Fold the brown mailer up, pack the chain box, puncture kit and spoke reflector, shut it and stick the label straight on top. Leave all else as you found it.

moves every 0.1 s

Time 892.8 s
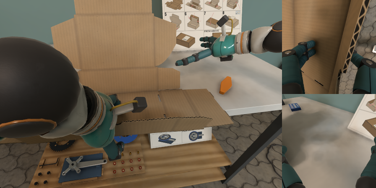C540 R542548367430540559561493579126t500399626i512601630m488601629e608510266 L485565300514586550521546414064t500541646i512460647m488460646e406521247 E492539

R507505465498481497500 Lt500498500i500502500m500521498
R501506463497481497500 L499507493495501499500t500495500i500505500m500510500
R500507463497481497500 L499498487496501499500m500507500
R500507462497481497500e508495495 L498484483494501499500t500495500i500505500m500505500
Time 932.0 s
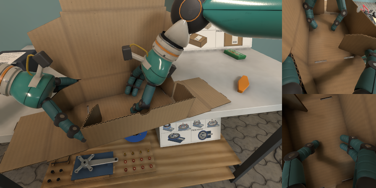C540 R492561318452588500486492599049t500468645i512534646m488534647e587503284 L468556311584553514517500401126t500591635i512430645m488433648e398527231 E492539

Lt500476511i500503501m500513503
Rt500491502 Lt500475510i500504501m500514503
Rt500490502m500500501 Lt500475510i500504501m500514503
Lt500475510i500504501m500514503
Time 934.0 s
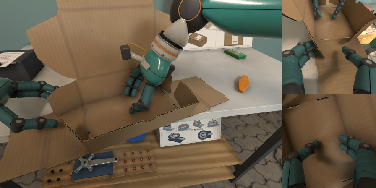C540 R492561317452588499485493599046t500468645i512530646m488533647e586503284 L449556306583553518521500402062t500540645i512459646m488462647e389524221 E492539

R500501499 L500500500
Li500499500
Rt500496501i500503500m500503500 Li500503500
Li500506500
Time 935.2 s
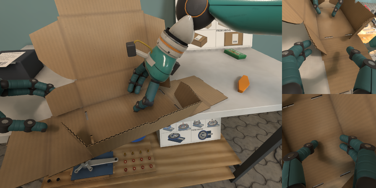C540 R495560319452588501486492599051t500465645i512533646m488534646e589502283 L444554305583553519522501402093t500555646i512445647m488446647e386523219 E492539

R506510503 L482495483502497503500t500517500i500481499m500481499
R503509500500500500500 L491497483503496504500t500509500m500489499
L500499484504495504500t500505500m500496500
L505500486503495504500
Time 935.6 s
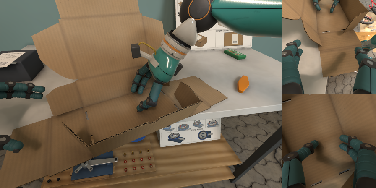C540 R496561320452588501486492599051t500465645i512533646m488534646e589503283 L439552298579556526527506404126t500573646i512426646m488426646e382521209 E492539

L505501486503496504500
Rt500500501 L505500486503496503500
L505500485503496503500
L505500485503496504500
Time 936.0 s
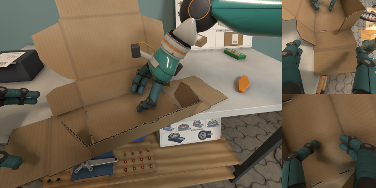C540 R496561320452588500486492599051t500466645i512533646m488534646e589503283 L441552292574559534533512406126t500575646i512426646m488426647e380521200 E492539

Rt500499501 L505501486504495504500
L505500486504495504500
L505501486503496504500
L505501487503496504500
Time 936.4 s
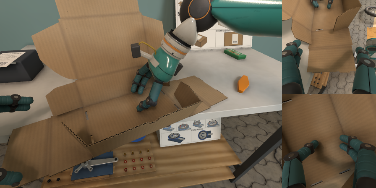C540 R496561320452588500486492599051t500466646i512533646m488534646e589503283 L443552286567561542538519410126t500575646i512426646m488426647e380520191 E492539

L505505488503496503500
L503513491502497502500
L502521495501498501500
Rt500498500 L501523498
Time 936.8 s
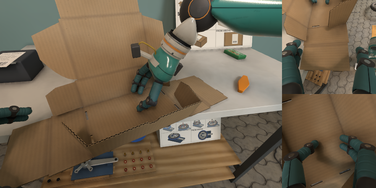C540 R496561320452588500486492599051t500466646i512533646m488534646e589503283 L444556282563562547542524412126t500575646i512426646m488426647e382522184 E492539

L499519502
L496510509500501500500
L493503514500502501500
L490500517500505501500
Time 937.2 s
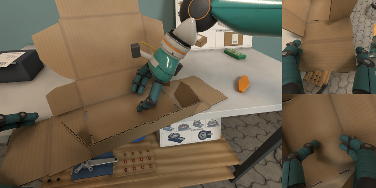C540 R496561320452588500487492599051t500465645i512533646m488534646e589503283 L443562285563562546541524412126t500575646i512426646m488426647e383523187 E492539

L490500517500507500500
Rt500498501 L489500518500508500500t500499500
L490501518500508500500
Rt500496501 L491500519500508500500
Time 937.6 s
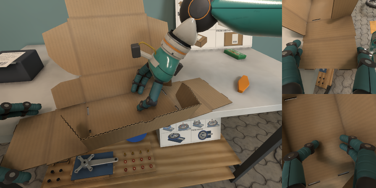C540 R497561320452588500487492599049t500467645i512533646m488534646e589503283 L439562292568562539531524408126t500576645i512426646m488426647e381522197 E492539

L492500518500508500500t500498500
Rt500495501 L492500518500508500500
L493500519500508500500
L494500518500508500500
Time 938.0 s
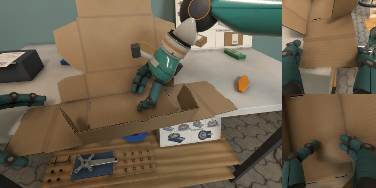C540 R497561320452588500487492599050t500466645i512533646m488534646e589503283 L436562299572562531521524405126t500575645i512426646m488426647e382521208 E492539

L495500514500507500500
Rt500495501 L497500508
Rt500495501 L499497502t500498501
Rt500495502 L500488497500500501500
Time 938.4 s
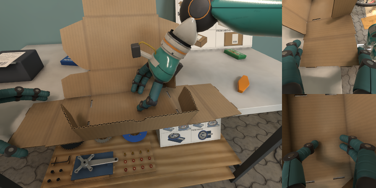C540 R497561320452588500487492599051t500466645i512533646m488534646e589503283 L435561303574562526513524404126t500575645i512426646m488426647e383521214 E492539

L500481497499500500500t500503499i500495498m500495498
R501506499 L501483503494500496500t500514492i500486492m500487492
R501508499 L501491510490501492500t500517490i500484490m500485490
R500511499 L501500514488501490500
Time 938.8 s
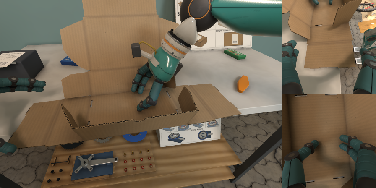C540 R497561321452588500486492599051t500466646i512533646m488534646e589503283 L435555304577560521514516402126t500586639i512415640m488416641e382519218 E492539

R501514499 L501505514488501491500
R501515498 L501506511491500493500t500502498
L501504508494500495500m500499499
Rt500495501 L500502504
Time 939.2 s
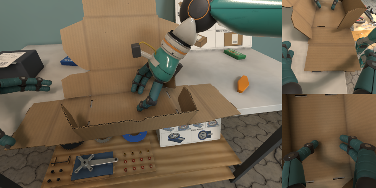C540 R496561321451587499486493599051t500466646i512533646m488534646e589503283 L435557308584553512514500401126t500592635i512410636m488410636e386519227 E492539

hold
hold
hold
hold
Rt500494501m500500501 L508503501500499500500t500498501i500502501m500502501
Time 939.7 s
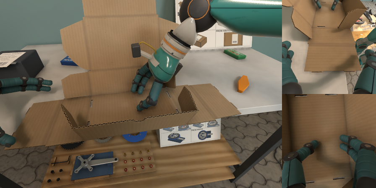C540 R496561321451587499486493599051t500465645i512533646m488534646e589503283 L435557309584553512514500401126t500592635i512410636m488410636e386519227 E492539

L518506500500498500500m500501501
L530506502500497500500t500494504i500505503m500504503
Rt500495502 L536504505t500494505i500507505m500506505
L530502505500499500500t500490507i500511508m500512508
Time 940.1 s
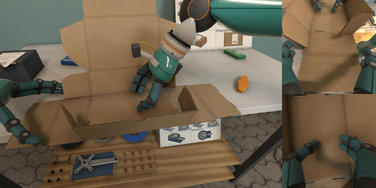C540 R496561321451587500487492599051t500465645i512533646m488533646e589503283 L447559309584553514517500401126t500587638i512414639m488413639e390523227 E492539

L517500503t500489507i500510507m500513508
L507499502t500488505i500498498m500514505
L503500502t500490503i500495496m500513502
Rm500501501 L503500502t500493501m500511501
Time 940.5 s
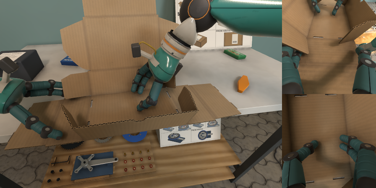C540 R496561321451587500487493599051t500465645i512533646m488533647e589503283 L451559310584553515518500402126t500574645i512419642m488428646e391524227 E492539

L503499501m500512500
L503499501t500497500m500512500
L502499501t500493500i500499500m500505500
L502500501t500490500m500498500
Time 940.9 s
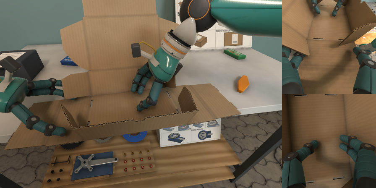C540 R496561321451587500487492599051t500465645i512533646m488533647e589503283 L453559310584553515518500402122t500567646i512414639m488442646e391524228 E492539

L502499501t500492500
L502499501t500494500m500498500
L502499501t500496500
Rm500502500 L502499501t500503501i500504502m500503501
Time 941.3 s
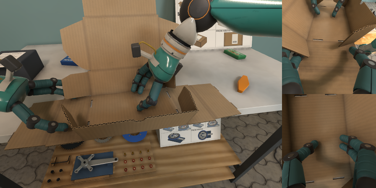C540 R496561321451587500487492599051t500465645i512533646m488533647e589503283 L453558310584553515518500402114t500557646i512414639m488439646e392524228 E492539

L502499502t500501502i500508504m500507501
L502499502t500494502i500512505m500512501
L503500501t500491501i500510504m500511501
L505499501t500491501i500507503m500509501
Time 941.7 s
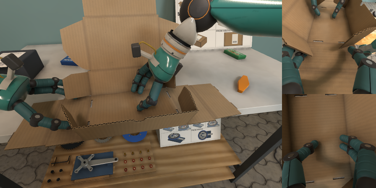C540 R497561321451587500486493599051t500465645i512533646m488534646e589503283 L454558310584553515518500402105t500556648i512423643m488445647e392524228 E492539

L506499501t500494500i500506502m500508501
L508499502t500492500i500511505m500512500
L510499502t500491498
Rm500502501 L509499502t500496498i500508504m500506499
